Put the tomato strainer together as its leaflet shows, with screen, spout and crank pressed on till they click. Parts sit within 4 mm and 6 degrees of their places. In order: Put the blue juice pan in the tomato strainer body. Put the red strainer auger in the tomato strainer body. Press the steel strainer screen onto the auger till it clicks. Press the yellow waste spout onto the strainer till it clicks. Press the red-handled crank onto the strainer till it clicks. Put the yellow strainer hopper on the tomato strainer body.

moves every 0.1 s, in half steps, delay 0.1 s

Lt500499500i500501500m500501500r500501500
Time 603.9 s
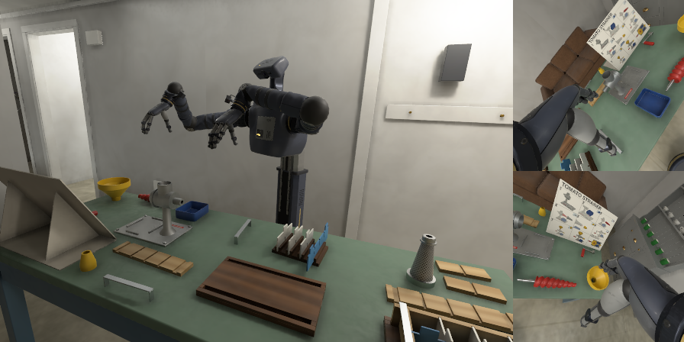C515 R387541569500600500426500433096t515488623i521606624m504606625r487607622l472604602e408539651 L472545506500600500574500567096t515512623i521394624m504394625r487393622l472396602e549511468

L492516507497498501500t500491501i500509501m500509500r500509500l500507504
L478542520495496502500t500489501i500513501m500512500r500512500l500509505
L465566531489492503500t500485501i500514501m500512500r500512500l501509504
L456580537485488506500t500487500i500512500m500512500r500512500l501510504
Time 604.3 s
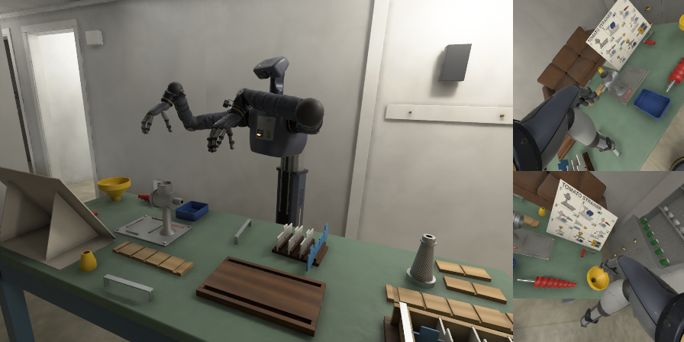C515 R387541568500600500426500433096t515488623i521606624m504606625r487607622l472604602e408539651 L469551508499600497573502569083t515503624i521405625m504403625r488403622l472403606e545512469

L454586541485486506500t500487500i500512500m500512500r500512500l500509503
L456588542485486506500t500494500i500510500m500512500r500512500l500510502e406528537
L457590540487486507500t500494500i500505500m500505500r500505500e407514547
L455590539490488506500t499500500i500500499m500501500r500504500l500505500e415524549
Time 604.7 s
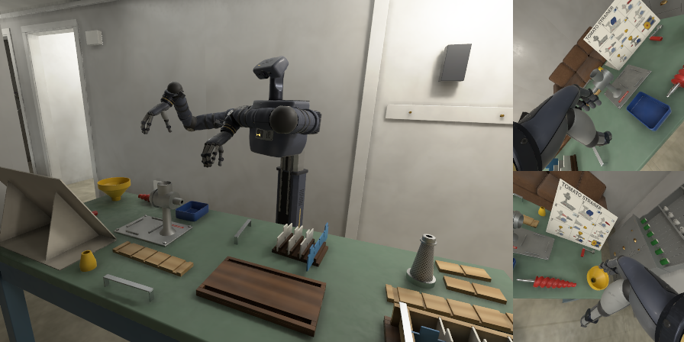C515 R387541569500600500426500433096t515488623i521606624m504606625r487607622l472604602e408539651 L460567516497599487566512574058t515490624i521418626m504416625r488416622l472413609e526519475

L455588539493488505500t500489499i500505499m500502499e423544548
L458590538494486506500t500498500i500501500m500503500e431558553
L456588537496486507500t501490499i500506500m500504500e440558554
L458588538499486506500t500503500i500498500m500501500e447562558
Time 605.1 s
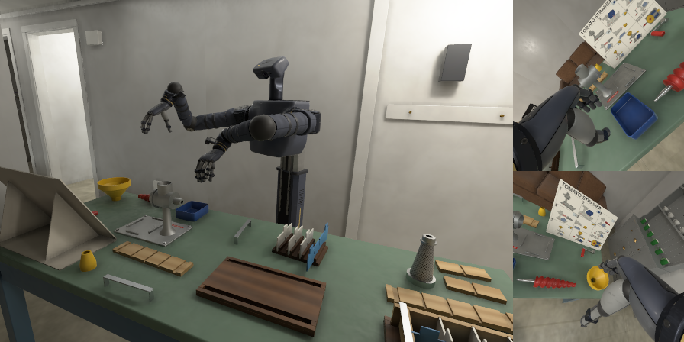C515 R387541569500600500426500433096t515488623i521606624m504606625r487607622l472604602e408539651 L450587524494598481557519580048t515483624i521422625m504419625r488419622l472418609e509527486

L464576532502488505500i500498500
L472560526503490504500m500499500
L481538517503492504500
L492520509
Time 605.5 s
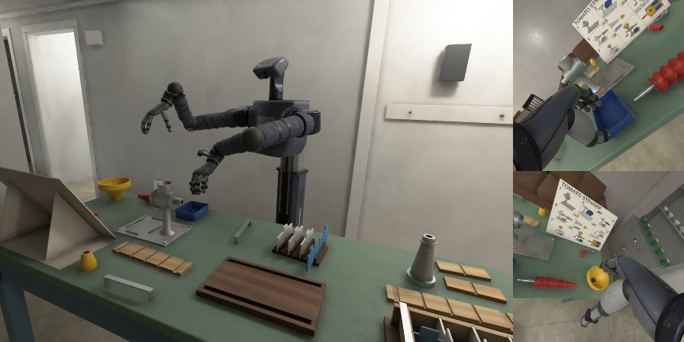C515 R387541569500600500426500433096t515488623i521606624m504606625r487607622l472604602e408539651 L441604532493598480548521585050t515486624i521420625m504420625r488419622l472418609e500539497

hold
hold
L501504498t500499500i500501500r500501500
L498520499t500495500i500505500m500505500r500505500l500504500
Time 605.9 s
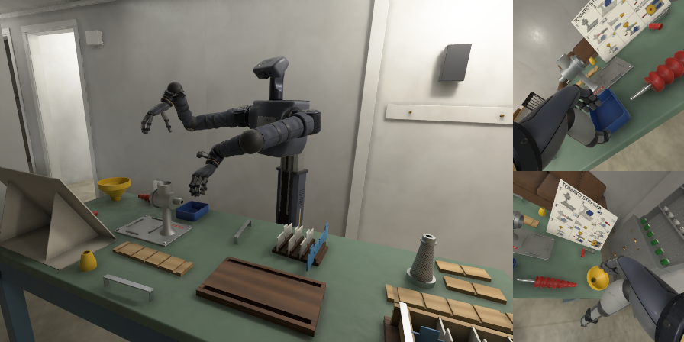C515 R387541569500600500426500433096t515488623i521606624m504606625r487607622l472604602e408539651 L441605532492598481548521585051t515486624i521420625m504420625r488419622l472418609e499541498

L499540502
L499548502t500495500i500505500r500505500l500504500
L499548502t500496500i500504500m500505500r500505500l500504500
L500544500i500504500m500505500r500505500l500504500e509540508
